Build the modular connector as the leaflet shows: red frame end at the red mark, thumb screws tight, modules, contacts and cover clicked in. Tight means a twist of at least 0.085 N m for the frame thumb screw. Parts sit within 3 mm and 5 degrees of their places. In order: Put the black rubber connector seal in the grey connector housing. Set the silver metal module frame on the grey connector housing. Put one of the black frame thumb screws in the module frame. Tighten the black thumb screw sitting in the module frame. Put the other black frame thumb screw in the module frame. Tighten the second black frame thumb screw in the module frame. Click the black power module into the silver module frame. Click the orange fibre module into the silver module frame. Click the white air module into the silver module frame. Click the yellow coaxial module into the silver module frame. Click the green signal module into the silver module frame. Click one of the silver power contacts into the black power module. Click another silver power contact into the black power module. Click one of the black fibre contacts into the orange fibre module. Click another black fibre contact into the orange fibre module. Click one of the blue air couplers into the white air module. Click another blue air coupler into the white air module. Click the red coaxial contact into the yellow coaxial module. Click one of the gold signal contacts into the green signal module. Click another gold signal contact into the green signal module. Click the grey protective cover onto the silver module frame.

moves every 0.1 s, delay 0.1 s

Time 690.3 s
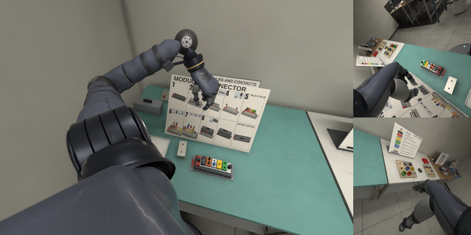C549 R625581199500600500585500552096t515488623i521606624m504606625r487607622l472604602e563512120 L521600354500600505420497560008t515469624i515437626m506456573r490460566l478461559e437585347 E559549

L461494537500472497500m500500501
L455500538499470497500
L452505536498470497500e485526471
L451508535498471496500e485521472
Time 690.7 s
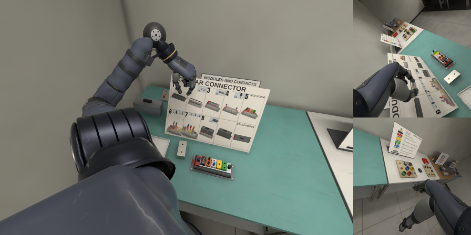C549 R625581199500600500585500552096t515488623i521606624m504606625r487607622l472604602e563512120 L502598370504600503402503521008t515469624i515437626m506456574r490460566l478461560e431598335 E559549

L450510535498471497500t500499500
L452511536497472497500
L457513539496473498500
L467518543496478499500
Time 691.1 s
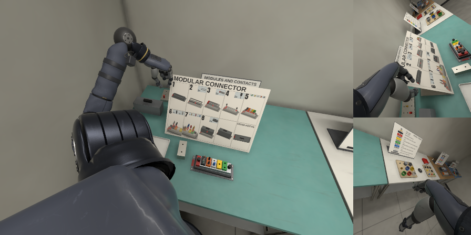C549 R625580199500600500585500552096t515488623i521606624m504606625r487607622l472604602e563512120 L482602386509600501403509479007t515469624i515437626m506456574r490460566l478461560e428604327 E559549

L482524547497486500500
L498529550498494502500
L514531549498502503500
L525532546499507504500
